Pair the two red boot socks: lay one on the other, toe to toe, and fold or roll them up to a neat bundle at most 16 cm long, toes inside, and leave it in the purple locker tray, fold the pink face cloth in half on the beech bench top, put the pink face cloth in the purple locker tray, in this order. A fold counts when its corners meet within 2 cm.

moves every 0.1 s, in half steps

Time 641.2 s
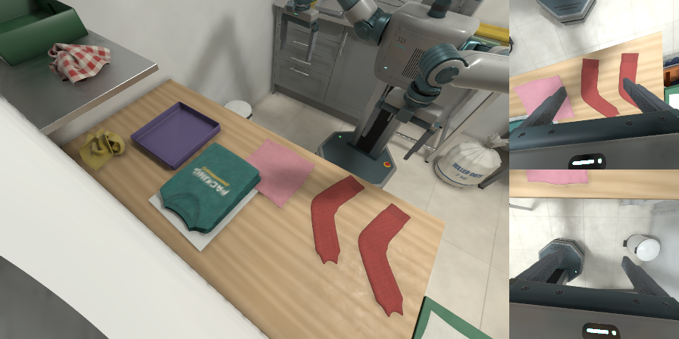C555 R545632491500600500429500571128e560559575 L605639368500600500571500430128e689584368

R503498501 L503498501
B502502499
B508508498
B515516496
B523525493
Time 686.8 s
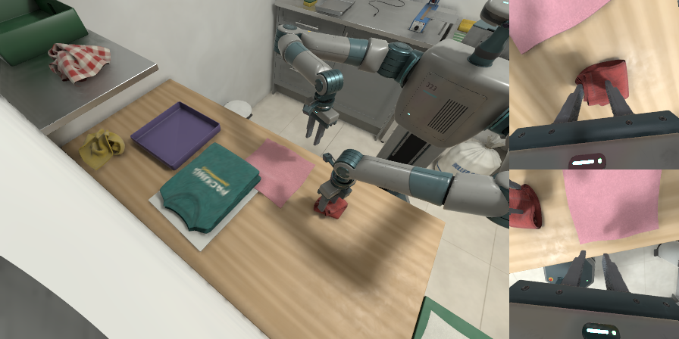C555 R560677408500600500447500585038e536615489 L570702346500600500585500553050e636605302

L504462500
L504432498
L504402498
L502388499
L503392501
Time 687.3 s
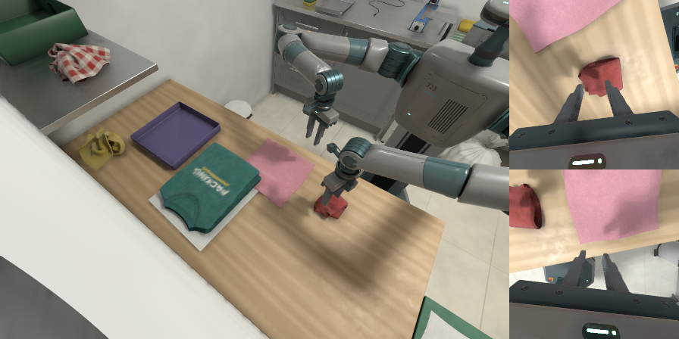C555 R560677408500600500447500585038e536615489 L570687346500600500585500553050e639597301

L503416501
L503448501
hold
hold
hold
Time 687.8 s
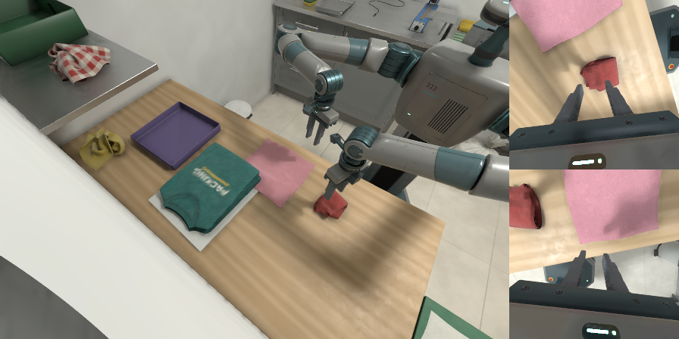C555 R560677408500600500447500585038e536615489 L570679346500600500585500553050e640592302

hold
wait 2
B500495504
B500485512
B500474521
B501464529
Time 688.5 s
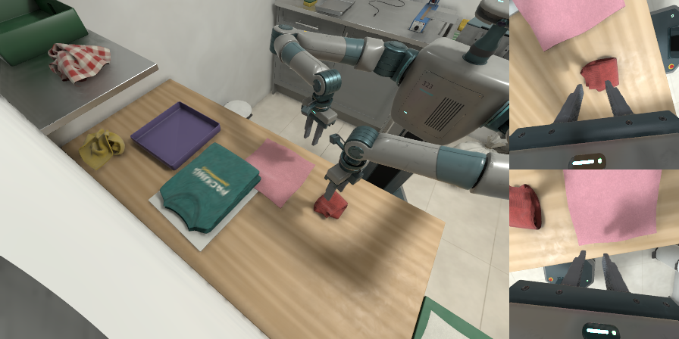C555 R558677408500600500444500583038e531615488 L570679346500600500583500556050e641592305

B501454536
B502446544
B502440549
B503435553
L502498499 B503431556
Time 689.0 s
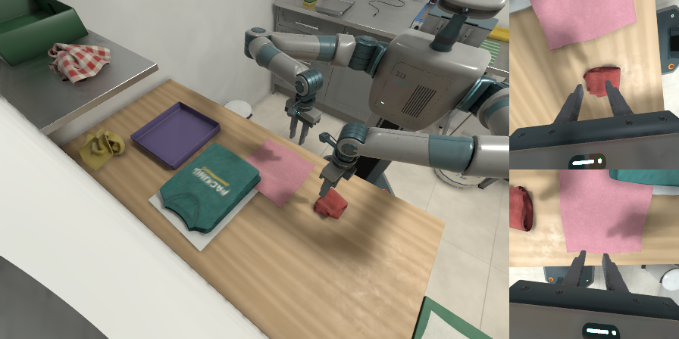C555 R542677408500600500430500572038e505615483 L565679349500600500572500569050e642592319

B504429558
B503430557
B503432555
B503436552
B503441549
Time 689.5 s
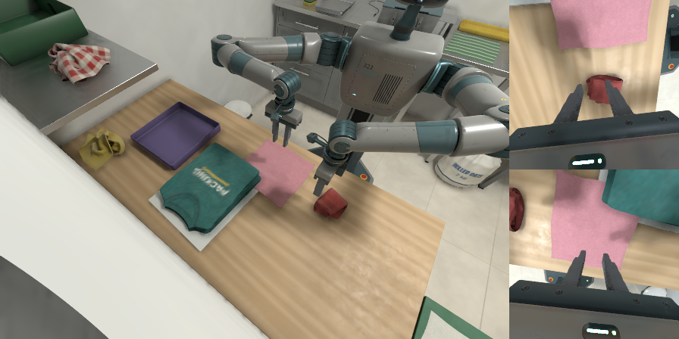C555 R525677405500600500418500557038e474615471 L559679351500600500557500582050e641592337

B502448543
B501456536
B500465528
B500475520
B500487511
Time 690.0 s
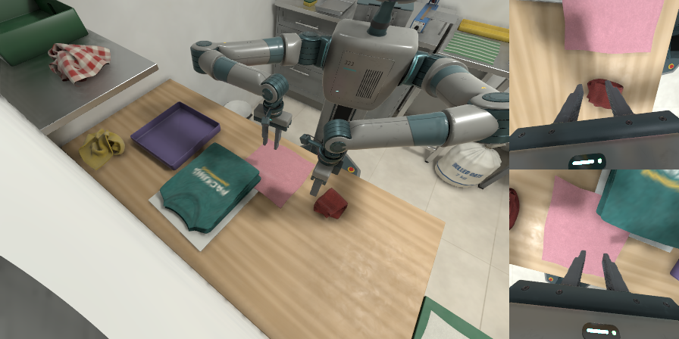C555 R517677401500600500412501548038e457615460 L556679352500600500548500588050e639592348

hold
hold
hold
hold
hold
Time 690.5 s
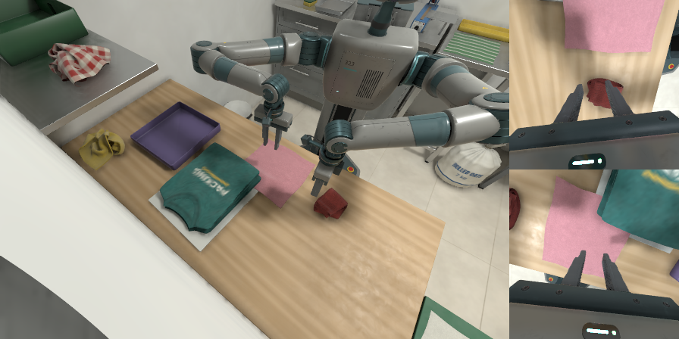C555 R517677401500600500412500547038e456615459 L556679352500600500547500588050e639592348

hold
hold
hold
R518500487500504500513 L533498500
R534504473500508500500 L564498499
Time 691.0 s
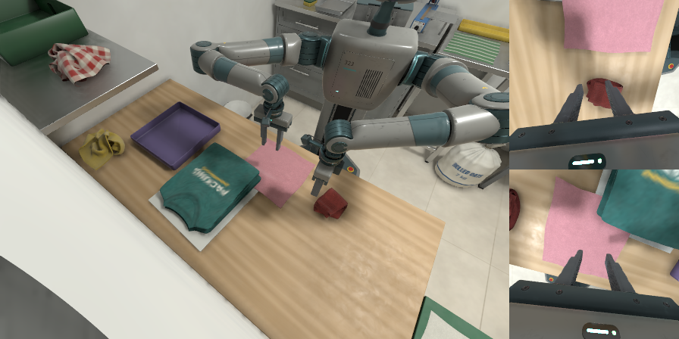C555 R518677400500600500412501548051e456615459 L558679352500600500548500588050e639592348

R555508452500514500500 L604496496
R571510439500516500500 L634496493
R580510430500520500500 L651496494e640488484
R584512428500520500500 L659496497e647492489
R584512428500522500500 L661496496e653494497
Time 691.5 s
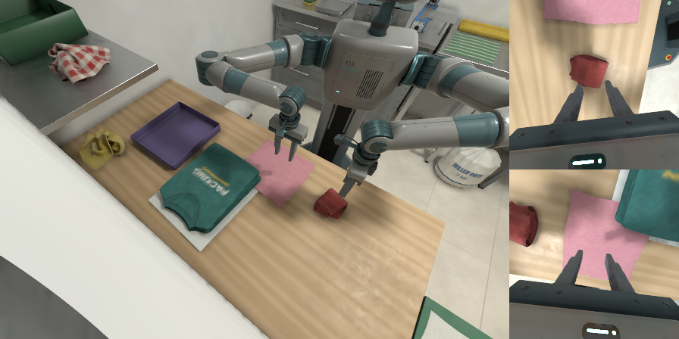C555 R531680388500600500419500558051e463616442 L584678351499600500548501588050e663589345

R584512428498520501500 L662496498e656500505
R585510426498522501500 L664496497e658506513
R585510426498520501500 L664496497e660510521
R585510426498522501500 L663496495e664516530
R585510426500522500500 L663496495e662522540
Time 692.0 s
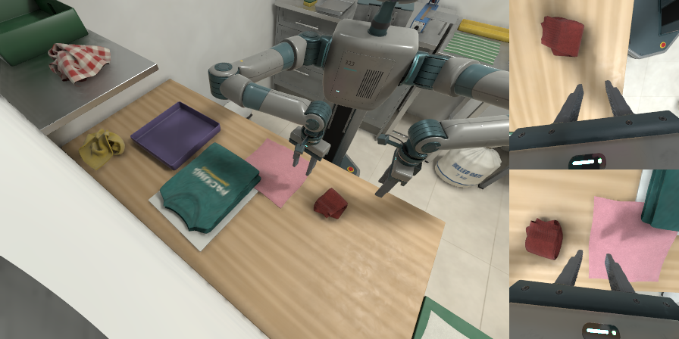C555 R548682373500600500428499569051e476615423 L615678350499600500548501588050e695590348

R585512426499522498500 L661498496e660528549
R585512426499520498500 L661496496e660534560
R583514426497520499500 L662496498e655544569
R581514427498520501500 L662496498e652548580
R578514431498520501500 L658496498e643554586
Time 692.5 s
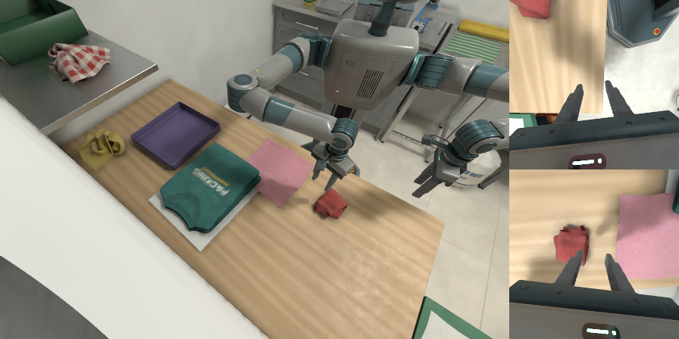C555 R563685360500600501437499578051e492617407 L644678349499600500548500588050e728597361

R574516435498520501500 L647496498e629554588
R562518445497518499500 L624498497
R546518457497514499500 L598498498
R528514474 L562498500
L531496501
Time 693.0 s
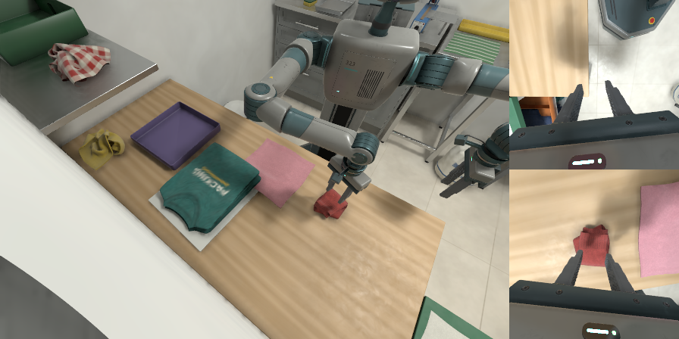C555 R575688349500600501447499585051e505619398 L668678349499600500548500588050e748607376

hold
hold
hold
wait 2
R497498503
R495498504 L497496503
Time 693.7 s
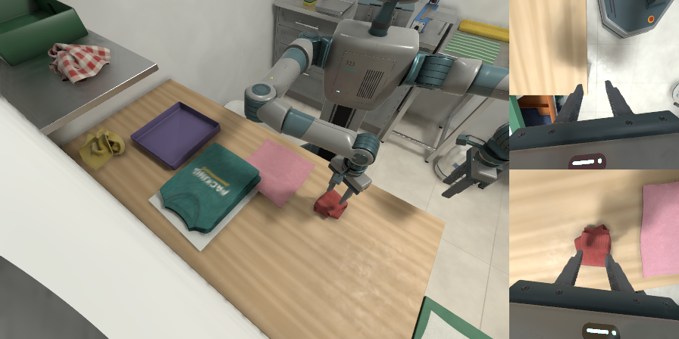C555 R575689349500600500447500585051e506619398 L669677349500600500548500588050e749607377

hold
hold
hold
hold
R499508503500500500540
R500518500500500500540
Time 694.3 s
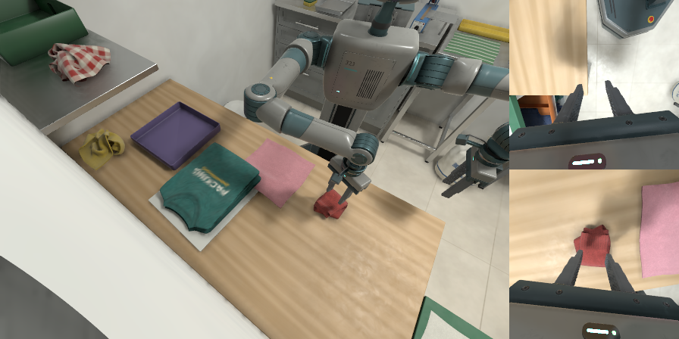C555 R575689349500600500447500585052e505619398 L669677349500600500548500588050e749607377

R500526500500500500540
R499532498500500500540
R497546499500500500536
R498564501
R499574503
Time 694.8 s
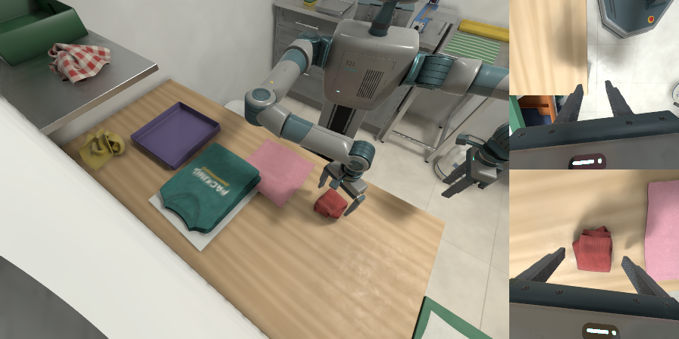C555 R575697348500600501447499585128e506624398 L669677349500600500548500588050e749607377

R501574502
R499562503
R499544503
R499526503 L499498503
hold
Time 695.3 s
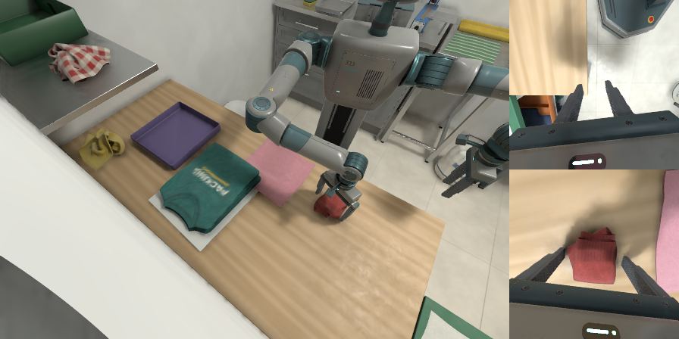C555 R575708348500600501447499585128e506631398 L669677349500600500548500588050e749607377

hold
hold
hold
R499498503500500500460
R499498503500500500460
R499498503500500500460
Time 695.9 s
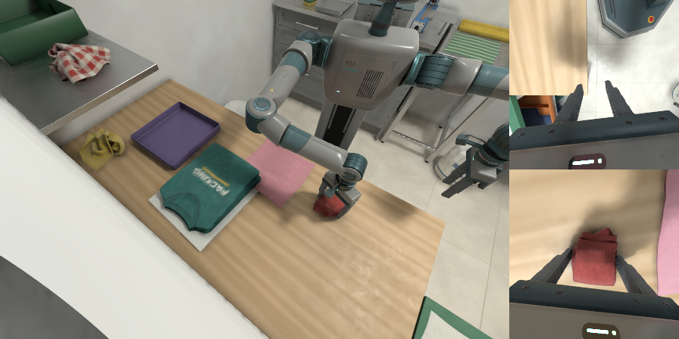C555 R575709348500600501447500585087e506631398 L669677349500600500548500588050e749607377

R499498503498500501490
R499498503498500501490
R499498503500500500490
R499498503500500500490
R499498503500500500490
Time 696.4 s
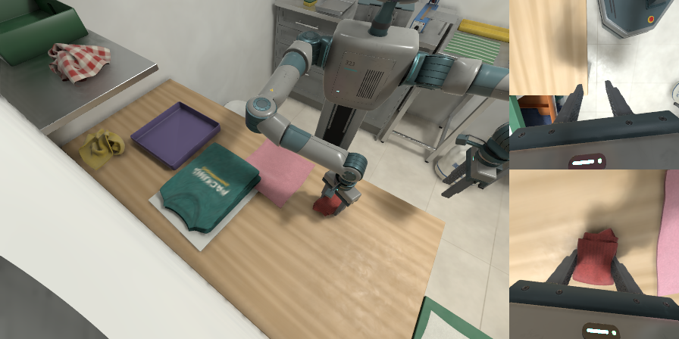C555 R575709348500600500447500585067e506631398 L669677349500600500548500588050e749607377

R501498502500500500490
R501498502500500500490
R499498503500500500490
R499498503500500500490
R499498503500500500490
